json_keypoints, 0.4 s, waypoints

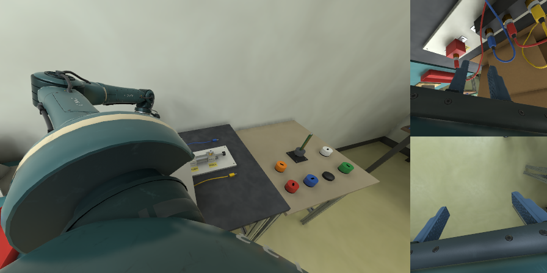R 275 -511 358, 0 0 -100, 0 100 0, 110. L 89 608 167, -49 -42 -76, 31 -90 29, 34. Base. Head 55 41. Camera 78 69 585, 44 62 -65, 82 -57 0
{"right": {"points": [274.8, -510.8, 478.0, 274.8, -575.9, 358.0, 274.8, -445.9, 358.0]}, "left": {"points": [148.4, 658.4, 257.9, 97.4, 584.0, 174.4, 80.7, 632.5, 158.6]}, "base": [0.0, 0.0, 0.000], "head": [0.961, 0.708]}

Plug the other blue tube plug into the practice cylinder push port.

{"right": {"points": [274.7, -510.8, 477.9, 274.7, -575.8, 357.9, 274.6, -445.8, 357.9]}, "left": {"points": [242.5, 652.6, 290.6, 229.7, 576.7, 194.7, 225.1, 625.1, 172.1]}, "head": [0.959, 0.708]}
